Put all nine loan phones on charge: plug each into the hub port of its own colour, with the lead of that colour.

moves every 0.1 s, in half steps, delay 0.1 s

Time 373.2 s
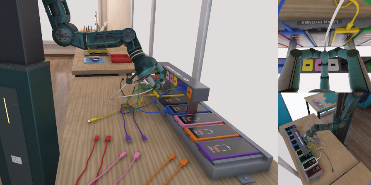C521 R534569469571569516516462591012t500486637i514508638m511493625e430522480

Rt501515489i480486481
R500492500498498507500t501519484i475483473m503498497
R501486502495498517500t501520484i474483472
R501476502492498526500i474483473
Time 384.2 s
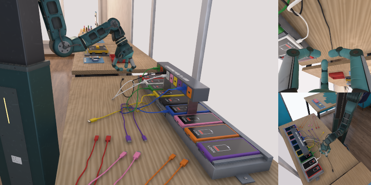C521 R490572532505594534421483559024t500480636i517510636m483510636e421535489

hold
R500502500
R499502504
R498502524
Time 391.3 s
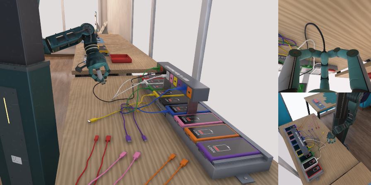C521 R465578491529593522486481597011t500485637i513507637m510494624e386532472

R513496392498526501500
R524498392498524501500
R535500393497524499500
R542500394497524499500
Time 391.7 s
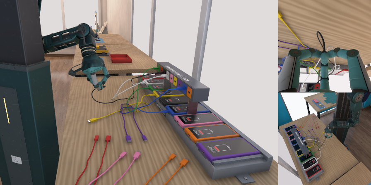C521 R469577468532593517504481598011t500485637i513507637m510494624e387533484

R550502400498522501500
R567504413498520501500
R586504432498516501500
R600506452497514503500
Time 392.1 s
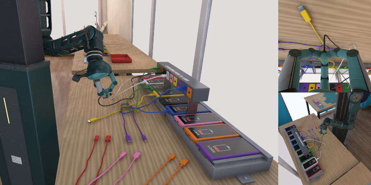C521 R483578450534593512518481597011t500485637i513507637m510494624e406536483

R606508469497512503500
R600512488497508503500
R585516502498506505500
R564518514498504507500
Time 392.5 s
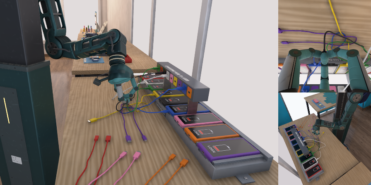C521 R503581446532595508525484596011t500485637i513507637m510494624e426534476

R549520519498500507500
R540520522498500507500
R537520521498500507500
R535520522499500509500
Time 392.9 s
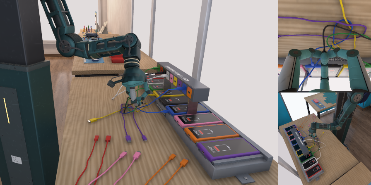C521 R512585450526596507526486596011t500485637i513507637m510494624e437531476

R535520522499498509500
R534518520498500507500
R527516518499500504500t500519487i478487481m502499499
R517508511
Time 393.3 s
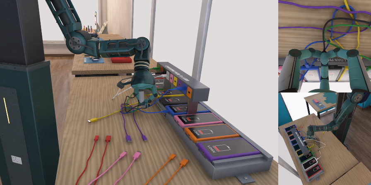C521 R519589454521598506526489596011t500485637i513507637m510494624e446528476

hold
Rt500519486i477486480
hold
hold
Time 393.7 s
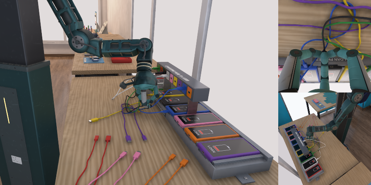C521 R520589455521598506526488596012t500485639i513507639m512493623e447527476

R500502500t500520484i476486478m501499500
hold
hold
R500498500t500521484i475486477m501499499
hold
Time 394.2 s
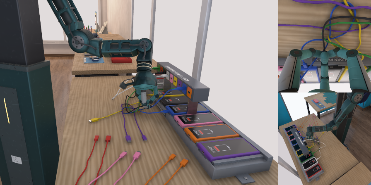C521 R520589455521598506526488596013t500485639i513507639m513493623e447527476

Rt500521483i474485476m501499499
Rt500521483
R500502500
hold
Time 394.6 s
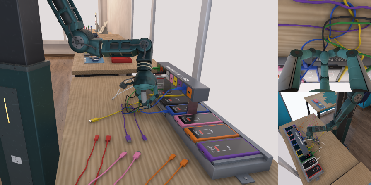C521 R520589455521598506526488596014t500486639i513508639m514492622e447527476

hold
hold
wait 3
R512498515498502501500
R523496530498506501500
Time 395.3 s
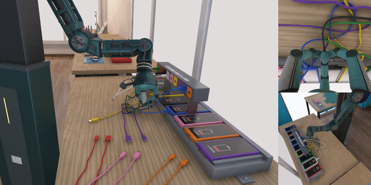C521 R520589456521598506527489596014t500486639i513508639m514492622e447527477

R532494538500508500500
R532496538500508500500
R531496529
R527498516500502500500
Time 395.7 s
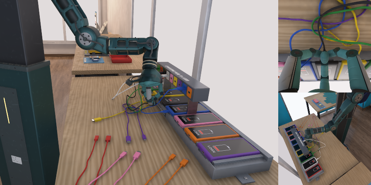C521 R527588463521598504531489594014t500486639i513508639m514492622e455523479

R522500507
R516500503
hold
hold
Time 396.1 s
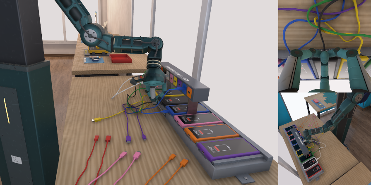C521 R530588464521598505532489594014t500486639i513508639m514492622e458521480

R505500502
hold
hold
Rt500522481i473484473m501499499
R507500502t500523480i472484471m502499498
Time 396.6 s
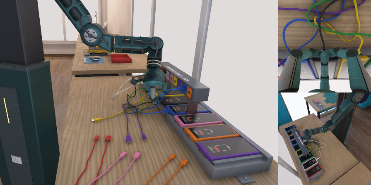C521 R530588464521598505532489594014t500486639i513508639m514492622e458521480

R509500501m502499498
R510498503i471483471m502499499
hold
hold
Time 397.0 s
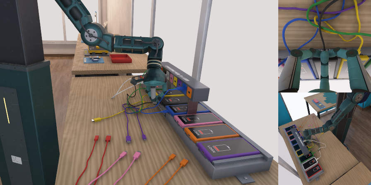C521 R530588464521598505532489594015t500486639i513508639m516491620e459521480

hold
R510500503
R511500502
R514498504
R514498504
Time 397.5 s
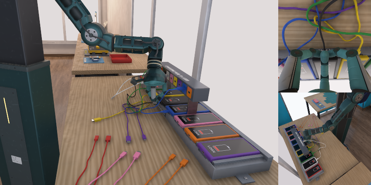C521 R530589464520598505532489594016t500486639i513508639m516491620e459520480

R517498505
R518498504
R518498504
R518498504
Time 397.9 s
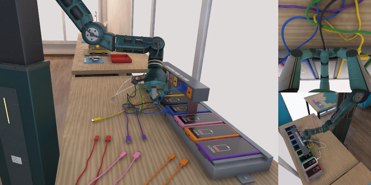C521 R531589464520598505532489594016t500486639i513508639m516491620e460519480

hold
R514500504
R505500502
R496500501
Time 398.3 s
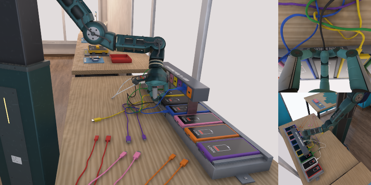C521 R532588464521598505532489594016t500486639i513508640m516491620e461519480

R496500499
R496500499
hold
hold
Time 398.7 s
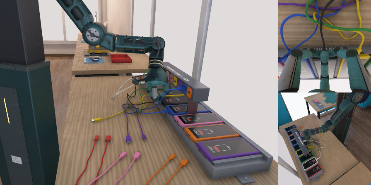C521 R532588464521598505532489594016t500486639i513508640m516491620e459520480

hold
hold
R500500500t500513491i483490487
R503500501499500498500t500500501i499500500
R503500501501500496500t500499500i501500500m499501500
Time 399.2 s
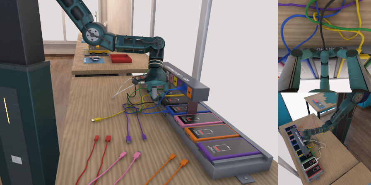C521 R531588464521598505532489594016t500486640i513508640m516491620e460520480

R498498501501500491500t500498500i502501500m498501501
R486492496503500484500t500497499i502501500m497502501
R474482492504500480500t500497499i503502499m497502501
R461470484502500482500t500494498i505503498m483510508
